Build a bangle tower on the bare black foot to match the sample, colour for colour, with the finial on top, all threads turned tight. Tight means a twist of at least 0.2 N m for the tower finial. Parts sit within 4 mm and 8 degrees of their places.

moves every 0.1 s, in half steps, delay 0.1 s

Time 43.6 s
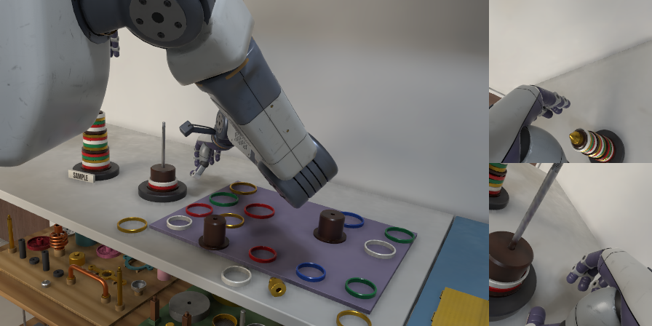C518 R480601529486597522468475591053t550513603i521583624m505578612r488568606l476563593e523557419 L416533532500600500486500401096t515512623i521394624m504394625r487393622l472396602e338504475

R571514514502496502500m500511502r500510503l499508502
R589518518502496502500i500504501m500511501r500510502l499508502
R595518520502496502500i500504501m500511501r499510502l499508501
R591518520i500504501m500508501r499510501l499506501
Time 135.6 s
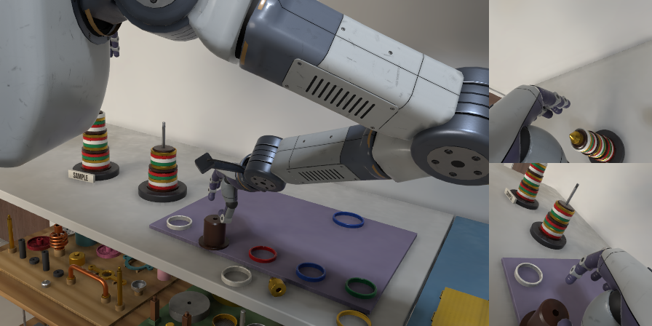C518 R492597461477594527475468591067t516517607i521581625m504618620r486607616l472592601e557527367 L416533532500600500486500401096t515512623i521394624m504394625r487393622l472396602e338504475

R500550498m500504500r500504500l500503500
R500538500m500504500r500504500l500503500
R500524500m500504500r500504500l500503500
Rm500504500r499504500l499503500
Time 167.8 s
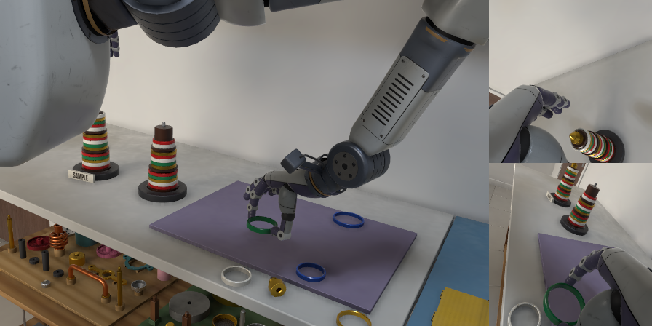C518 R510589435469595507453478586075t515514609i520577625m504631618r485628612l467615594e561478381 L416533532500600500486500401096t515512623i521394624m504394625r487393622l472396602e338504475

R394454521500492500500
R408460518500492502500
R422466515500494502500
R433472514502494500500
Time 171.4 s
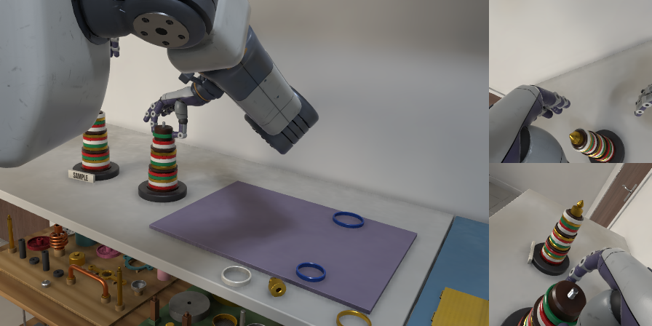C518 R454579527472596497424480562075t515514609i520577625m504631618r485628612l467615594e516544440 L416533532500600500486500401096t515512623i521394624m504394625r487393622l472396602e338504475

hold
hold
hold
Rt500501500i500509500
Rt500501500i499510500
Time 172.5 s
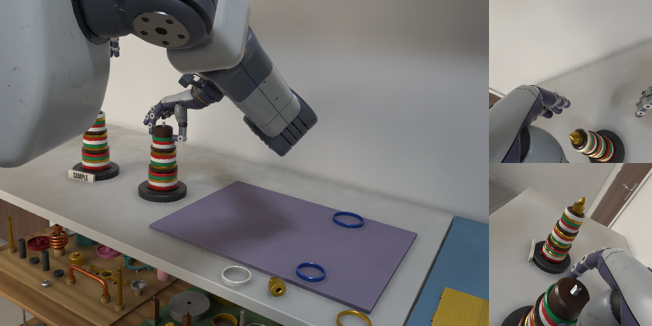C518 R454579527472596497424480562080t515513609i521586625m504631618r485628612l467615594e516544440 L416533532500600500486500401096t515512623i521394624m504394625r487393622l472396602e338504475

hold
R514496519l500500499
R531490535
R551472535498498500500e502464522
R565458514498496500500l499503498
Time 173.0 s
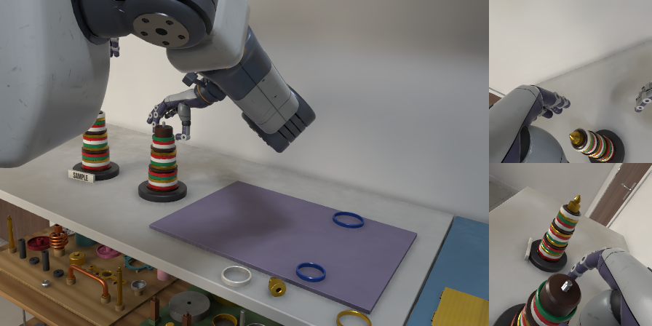C518 R457579530472596497424480562080t515513609i521586625m504631618r485628612l467614596e515542442 L416533532500600500486500401096t515512623i521394624m504394625r487393622l472396602e338504475

R571446474500494500500
R566444436500492502500l500502498
R562442413500492500500l500499500
R562442407498492500500
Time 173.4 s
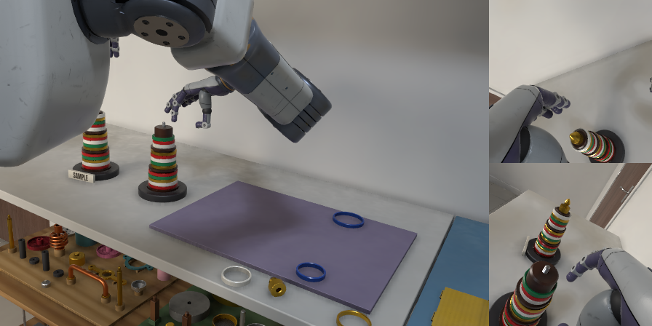C518 R471568524472596495421480559080t515513609i521586625m504631618r485628612l467616594e528538436 L416533532500600499486500401096t515512623i521394624m504394625r487393622l472396602e338504475

R560444409498492502500
R560448409498490502500l501499501
R561460405498490502500l501499502e567480426
R565474401498490500500
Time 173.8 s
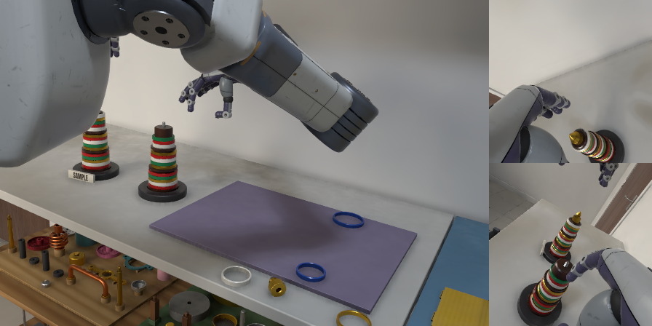C518 R483557507472596494418480554080t515513609i521586625m504631618r485628612l467614595e542535422 L416533532500600500486500401096t515512623i521394624m504394625r487393622l472396602e338504475

R567502399498490502500l500501499
R565526403496490502500
R562546407496492502500
R560552409498492500500l499503497
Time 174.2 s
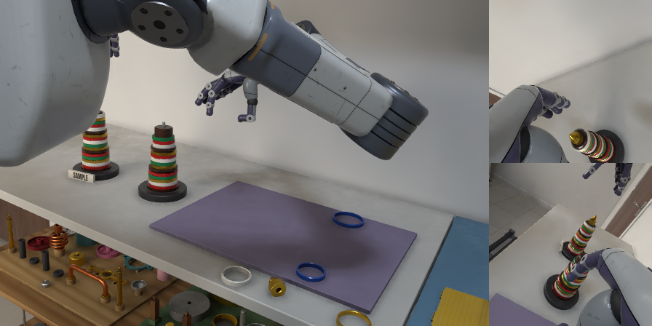C518 R496558487472596491415480549080t515513609i521586625m504631618r485628612l468613596e552533403 L416533532500600500486500401096t515512623i521394624m504394625r487393622l472396602e338504475

R560556409498492500500
R560556409498492502500
R560558409498492502500
R560556409498490500500e525448424
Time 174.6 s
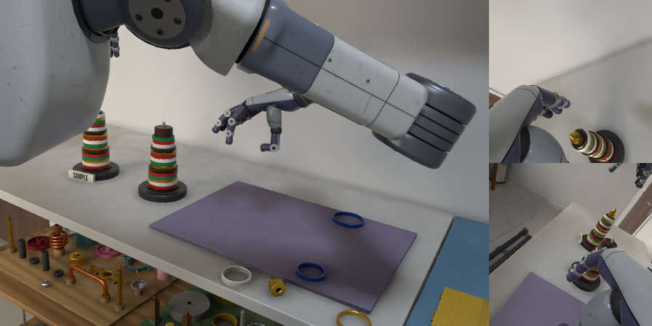C518 R506568472472596489413480545080t515513609i521586625m504631618r485628612l468613596e557529389 L416533532500600500486500401096t515512623i521394624m504394625r487393622l472396602e338504475

R560556411498490500500
R562556411498492500500
R560556411498492502500
R560556409498492500500
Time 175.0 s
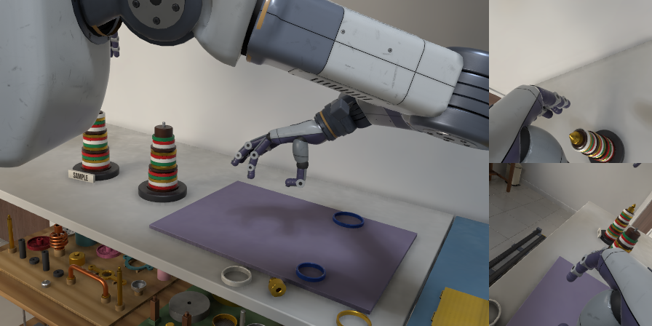C518 R520580452473595487410480540080t515513609i521586625m504631618r485628612l468613596e561515374 L416533532500600500486500401096t515512623i521394624m504394625r487393622l472396602e338504475

R560556409500492500500
R562556409500492500500
R562556409498490500500
R562556409498490500500
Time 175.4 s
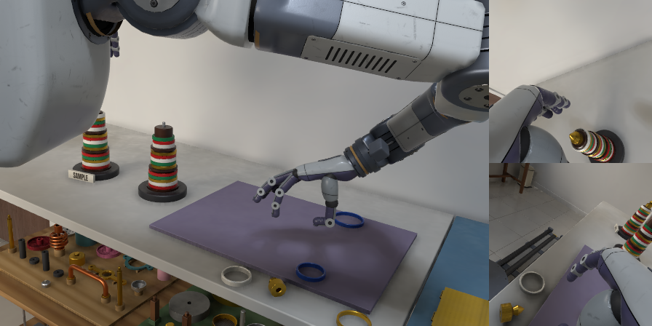C518 R531591434473595485409480535080t515513609i521586625m504631618r485628612l468613596e563504370 L416533532500600500486500401096t515512623i521394624m504394625r487393622l472396602e338504475

R560556409498490500500
R560556411500492500500
R556552415500492500500
R551548422498492500500
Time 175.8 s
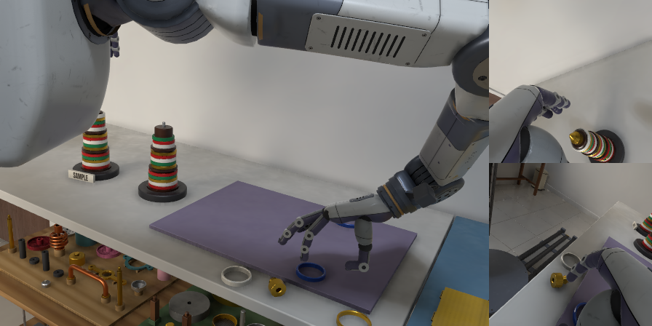C518 R542601419474595483407480530080t515513609i521586625m504631618r485628612l468613596e563503370 L416533532500600500486500401096t515512623i521394624m504394625r487393622l472396602e338504475

R537536441498494500500
R526526460
R514512481
hold
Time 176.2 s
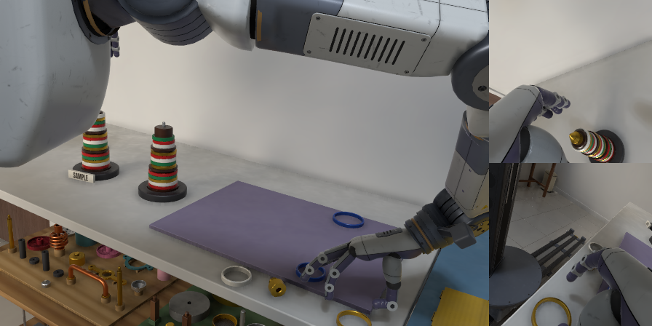C518 R550608406474595482406479527080t515513609i521586625m504631618r485628612l468613596e562506368 L416533532500600500486500401096t515512623i521394624m504394625r487393622l472396602e338504475

hold
R500500500
hold
R500508500
R500526500500498500500
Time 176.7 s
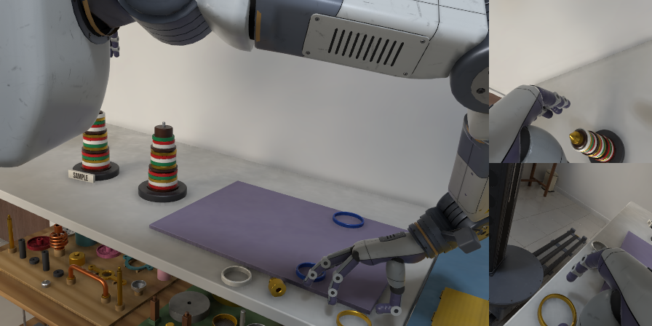C518 R551609405474595482406480527080t515513609i521586625m504631618r485628612l468614596e562506368 L416533532500600500486500401096t515512623i521394624m504394625r487393622l472396602e338504475

R500536500
R500536500
R502526500
R500514500
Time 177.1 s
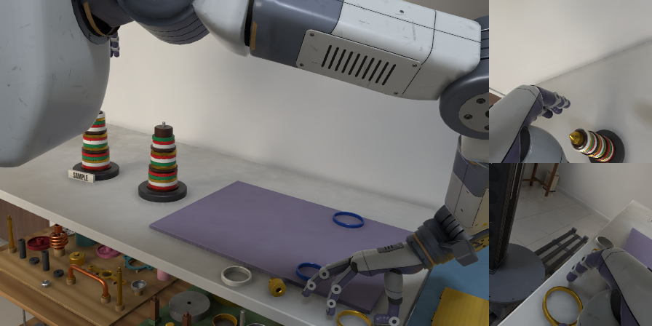C518 R551614405474595481406479526080t515513609i521586625m504631618r485628612l468614596e561514367 L416533532500600500486500401096t515512623i521394624m504394625r487393622l472396602e338504475

hold
hold
hold
Ri500493500
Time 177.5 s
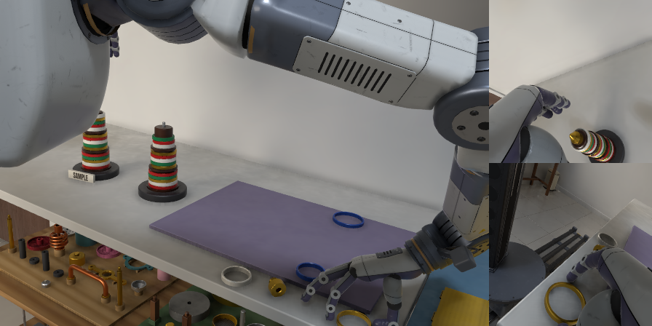C518 R551616405475595481406480526080t516513609i521586625m504631618r485628612l467614595e561516366 L416533532500600500486500401096t515512623i521394624m504394625r487393622l472396602e338504475

Ri501490500
Ri501490500
Ri501491500
Ri500491500
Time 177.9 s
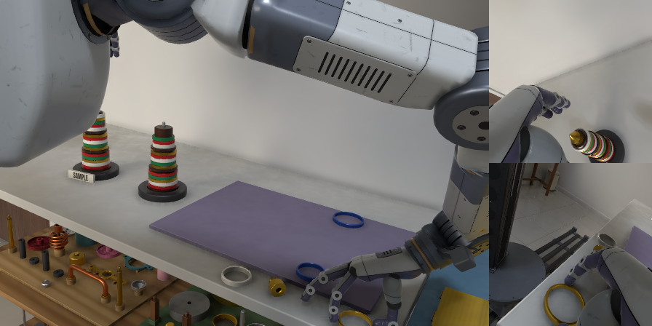C518 R551616405474595481406480526076t516513609i522578626m504631618r485628612l467614595e561516366 L416533532500600500486500401096t515512623i521394624m504394625r487393622l472396602e338504475

Rt500501500i500491499
Ri499492499
Ri499493499
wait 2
R498482504500502500500
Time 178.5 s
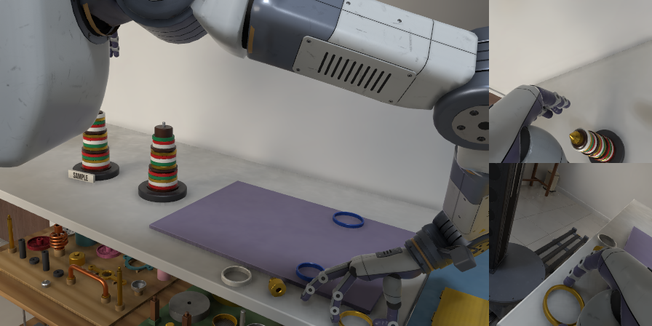C518 R551616405474595481406479526076t516513609i522576626m504631618r485628612l467614595e561516366 L416533532500600500486500401096t515512623i521394624m504394625r487393622l472396602e338504475

R491464513500506500500
R468452541500516500500
R446454570500528500500i500495500
R432458586500534500500
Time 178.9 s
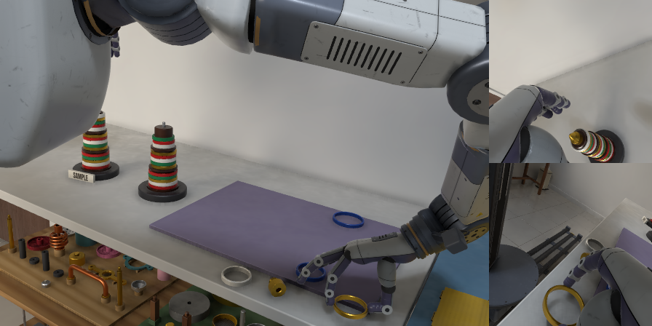C518 R547609410473595483408479532076t515512609i522576626m504631618r485628612l467615595e562509367 L416533532500600500486500401096t515512623i521394624m504394625r487393622l472396602e338504475

R428458592500536500500
R428460592502536500500
R428460592502538500500
R428460592502538500500
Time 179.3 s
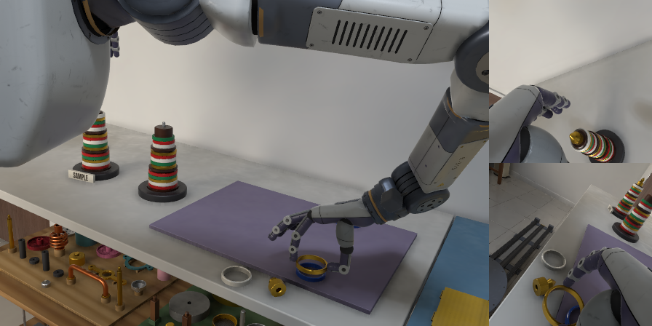C518 R533601428470595490418480553076t515512609i522576626m504631618r485628612l467615595e563501370 L416533532500600500486500401096t515512623i521394624m504394625r487393622l472396602e338504475

R428460592502538500500
R428460594500538500500
R428462592500538500500
R430462588502536500500
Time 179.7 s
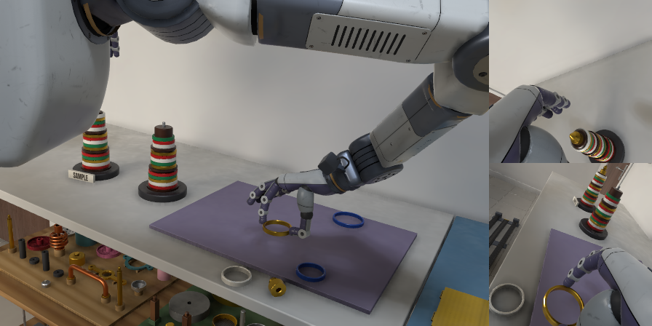C518 R517593448469595498436481574076t515512609i522576626m504631618r485628612l467615595e563503370 L416533532500600500486500401096t515512623i521394624m504394625r487393622l472396602e338504475

R432464584502534500500
R437466581502532500500e496546518
R441468575502530500500
R444468569502528500500
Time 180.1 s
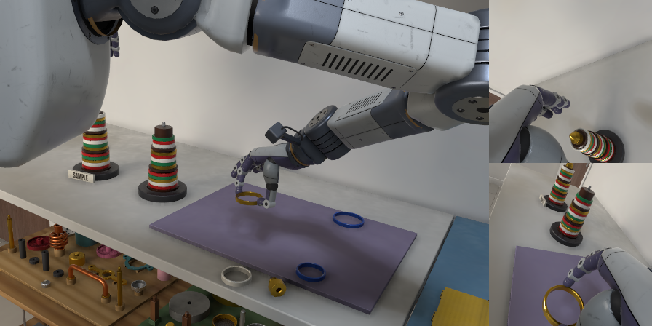C518 R506587462469595505451480585076t515512609i522576626m504631618r485628612l467615595e562511371 L416533532500600500486500401096t515512623i521394624m504394625r487393622l472396602e338504475

R442470569500528500500
R442468571500528500500
R439468577502532500500
R436464585502536500500
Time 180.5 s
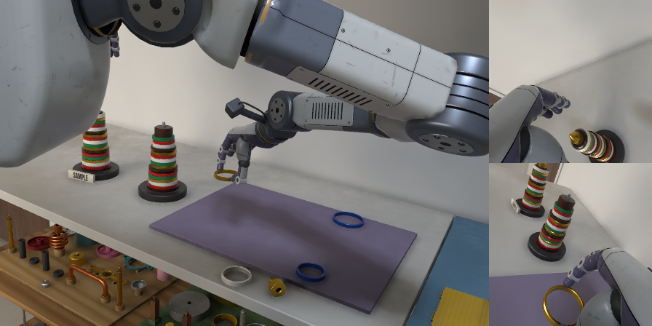C518 R493580478471595511470480593076t515512609i522576626m504631618r485628612l467615595e558527381 L416533532500600500486500401096t515512623i521394624m504394625r487393622l472396602e338504475

R432460592502538500500
R430458594500538500500
R426460594500538498500
R426462592500538498500
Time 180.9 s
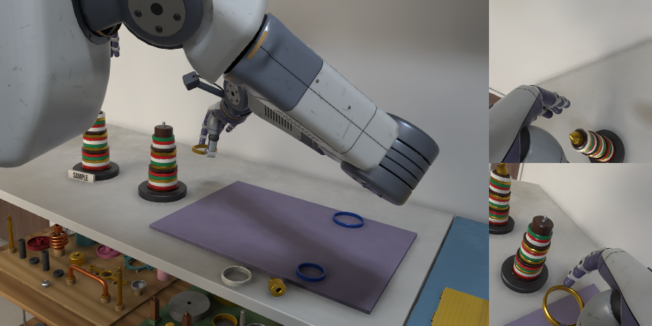C518 R479572496474595518495480598076t515512609i522576626m504631618r485628612l467615595e544548399 L416533532500600500486500401096t515512623i521394624m504394625r487393622l472396602e338504475

R426464590500534498500
R426468592500532498500
R426476592500524498500
R430486586500514500500
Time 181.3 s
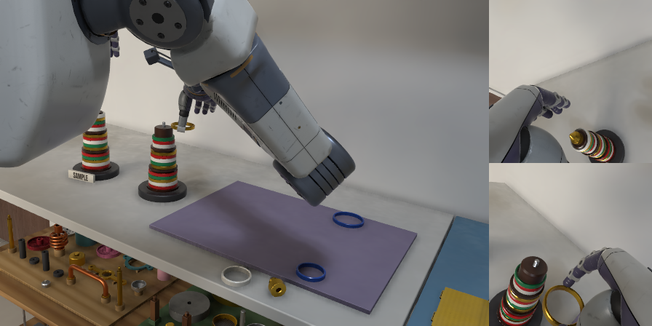C518 R465566515479595523515480597076t515512609i522576626m504631618r485628612l467615595e523556421 L416533532500600500486500401096t515512623i521394624m504394625r487393622l472396602e338504475

R441494573500506500500
R459500553
R475502530
R491502513
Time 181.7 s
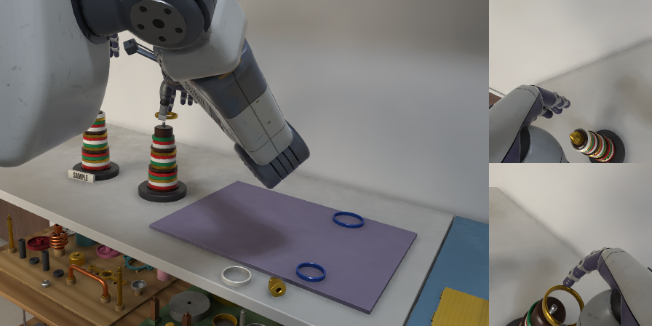C518 R455565526480595524518480596076t515512609i522576626m504631618r485628612l467615595e512555432 L416533533500600500486500401096t515512623i521394624m504394625r487393622l472396602e338504475

hold
hold
hold
R498518500
R496536498500500498500
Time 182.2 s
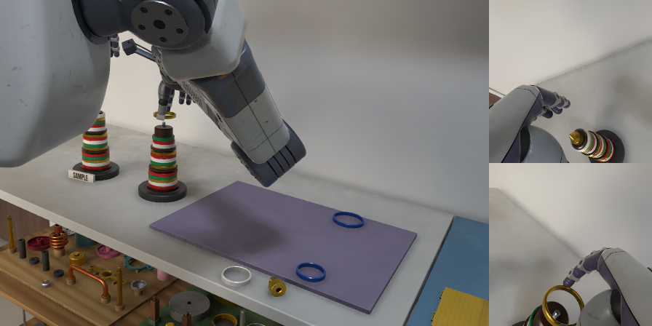C518 R455565526480595524518479596076t515512609i522576626m504631618r485628612l467615595e512555432 L416533532500600500486500401096t515512623i521394624m504394625r487393622l472396602e338504475

R496546498e501510486
R498540500
R502536500
R500534500
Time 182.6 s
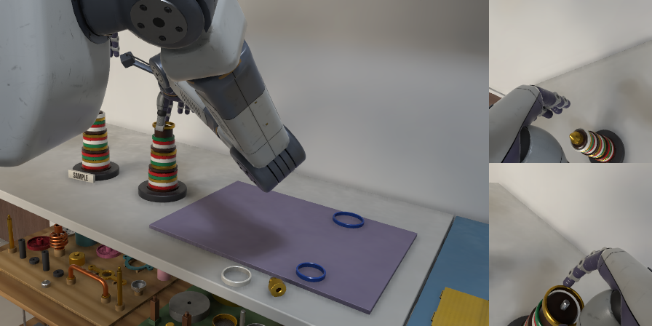C518 R455573526481595524518479596076t515512609i522576626m504631618r485628612l467615595e511557429 L416533532500600500486500401096t515512623i521394624m504394625r487393622l472396602e338504475

R500522500
hold
hold
Rt500501500i500508500
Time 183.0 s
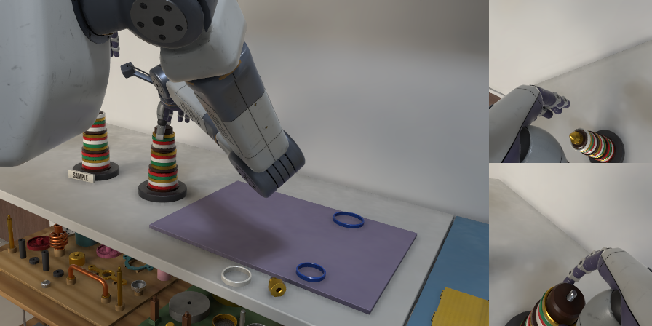C518 R455577526480595524518479596076t515512609i522576626m504631618r485628612l467615595e511558428 L416533532500600500486500401096t515512623i521394624m504394625r487393622l472396602e338504475

Rt500501500i500512500
Rt500499500i500513500
Rt500499500i500506500
Ri500499500
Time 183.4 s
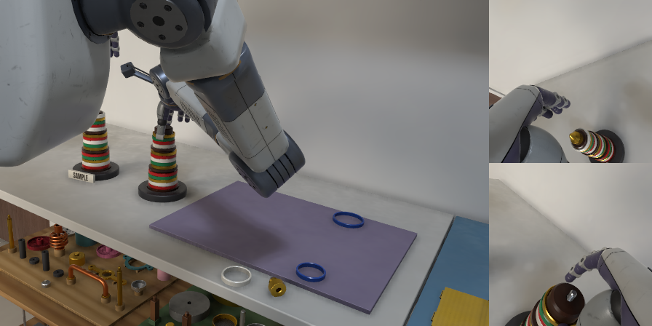C518 R455577526480595524518479596081t515513609i522587627m504631618r485628612l467615595e511558428 L416533532500600500486500401096t515512623i521394624m504394625r487393622l472396602e338504475

hold
Ri499498499
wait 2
R524496496
R551494490
R577496473
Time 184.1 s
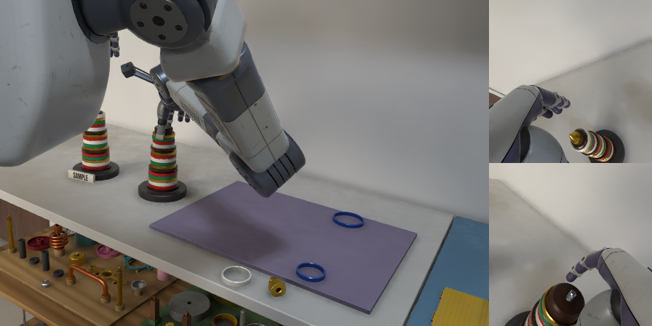C518 R457576526481595524518479596081t516512609i521586626m504631618r485628612l467615595e514558427 L416533532500600500486500401096t515512623i521394624m504394625r487393622l472396602e338504475

R585502451
R575516422500498500500
R557530403500496498500e574500406
R542540391e569496398
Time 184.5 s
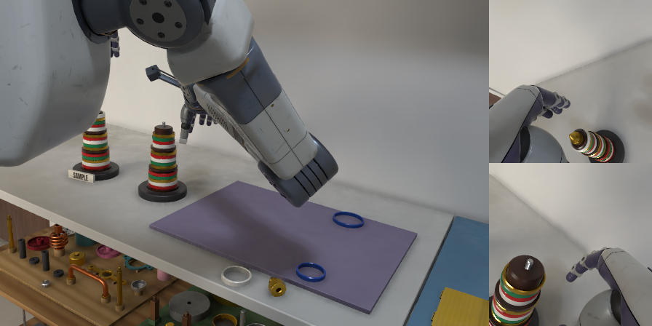C518 R471577518481595524517479596081t516512609i521586626m504631618r485628612l467615595e524558417 L416533532500600500486500401096t515512623i521394624m504394625r487393622l472396602e338504475

R540540391500496498500
R540542391498496498500
R542542391498496498500
R542542389
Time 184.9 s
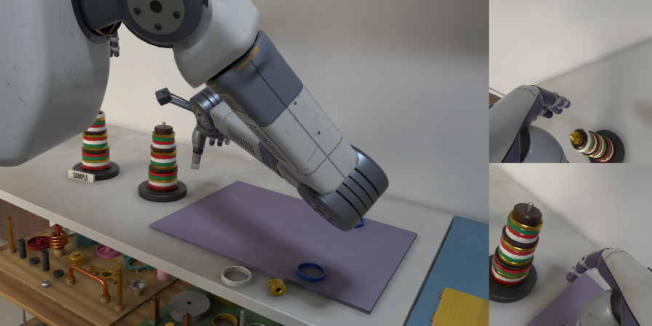C518 R479585496481595524514478597081t516512609i521586626m504631618r485628612l467615595e537556396 L416533532500600500486500401096t515512623i521394624m504394625r487393622l472396602e338504475

R542540391500496498500
R542540391
R542542391500496498500
R542542391e538424411
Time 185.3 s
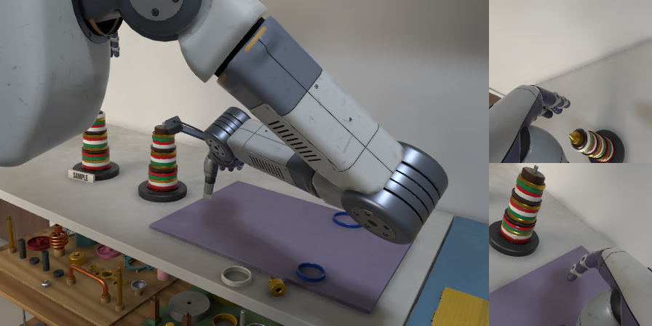C518 R489594472482595524512478597081t516512609i521586626m504631618r485628612l467615595e548544370 L416533532500600500486500401096t515512623i521394624m504394625r487393622l472396602e338504475

R542542391498496498500
R540542391
R538540393500496498500
R537540397
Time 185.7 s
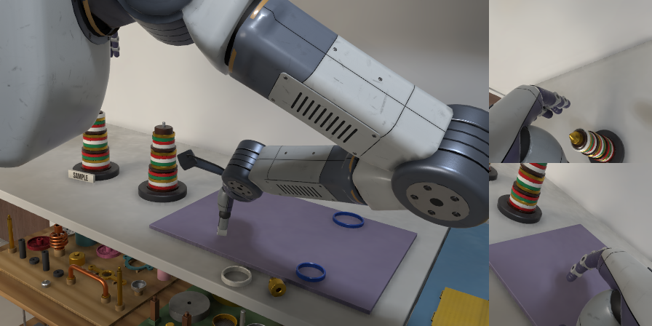C518 R496601453483596524510478597081t516512609i521586626m504631618r485628612l467615595e553533358 L416533532500600500486500401096t515512623i521394624m504394625r487393622l472396602e338504475

R536538405498498498500
R529530424498498498500e487466443
R518520449
R510510475
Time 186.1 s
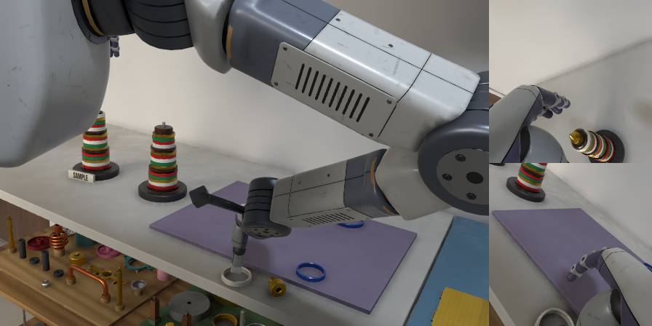C518 R503608434483596523507478597081t516512609i521586626m504631618r485628612l467615595e551522342 L416533532500600500486500401096t515512623i521394624m504394625r487393622l472396602e338504475

hold
hold
hold
R498518500
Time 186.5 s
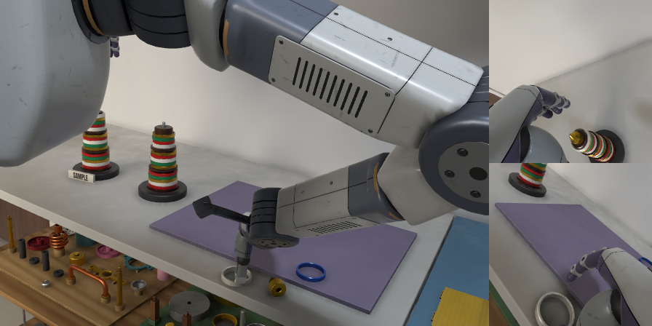C518 R504609432484596523507478597081t516512609i521586626m504631618r485628612l467615595e550522341 L416533532500600500486500401096t515512623i521394624m504394625r487393622l472396602e338504475

R498534502500500498500
R498540502
R500532502
R500520500
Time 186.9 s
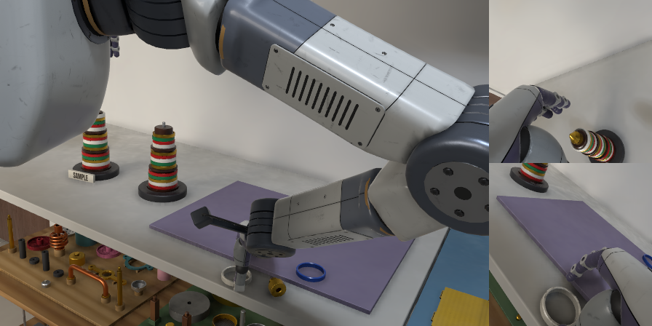C518 R504614432485596523507478597081t516512609i521586626m504631618r485628612l467615595e547528340 L416533532500600500486500401096t515512623i521394624m504394625r487393622l472396602e338504475

hold
hold
hold
Ri500493500
Ri500491500
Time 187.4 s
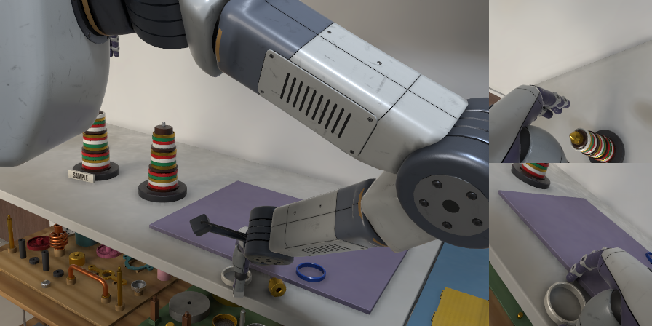C518 R503616432484596523507478597081t515512609i521586626m504631618r485628612l467615595e547529340 L416533532500600500486500401096t515512623i521394624m504394625r487393622l472396602e338504475

Ri500492500
Ri500493500
Ri501493500
hold
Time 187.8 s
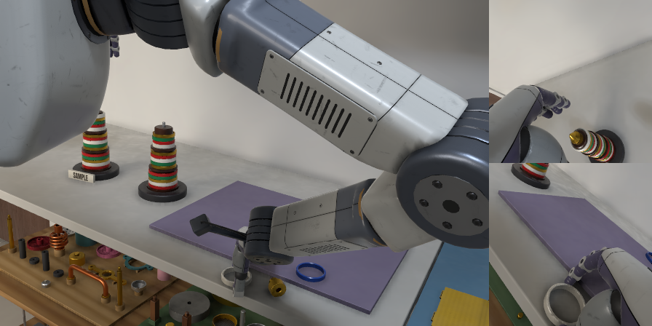C518 R504616432485596523507478597077t516512609i521577626m504631618r485628612l467615595e547529340 L416533532500600500486500401096t515512623i521394624m504394625r487393622l472396602e338504475

hold
R500504498t500501500i500496500
hold
hold
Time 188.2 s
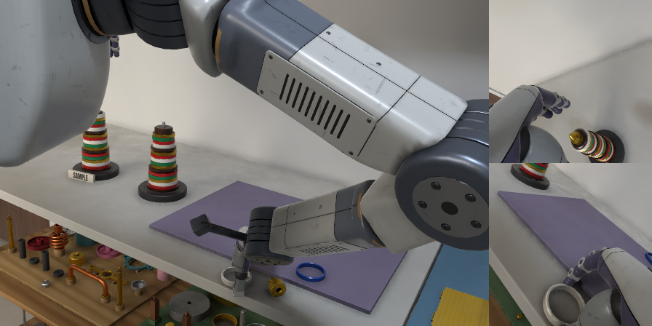C518 R504616432484596524507477597076t516512609i522576626m504631618r485628612l467615595e546529339 L416533532500600500486500401096t515512623i521394624m504394625r487393622l472396602e338504475

R498484502
R493464509
R480448540
R466446567
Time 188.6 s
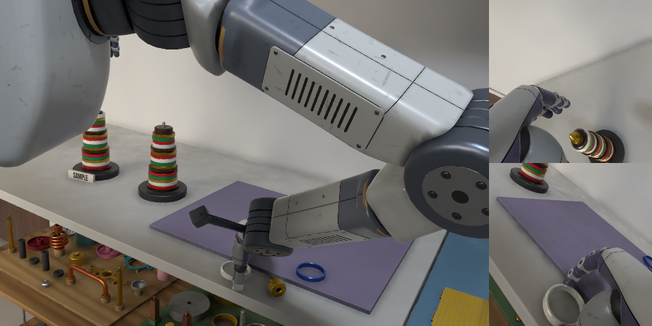C518 R502610435484596523507478597076t516512609i522576626m504631618r485628612l467615595e550526343 L416533532500600500486500401096t515512623i521394624m504394625r487393622l472396602e338504475

R456444587500502500500
R454446592
R452446592498502500500t501501500
R452446590500502500500
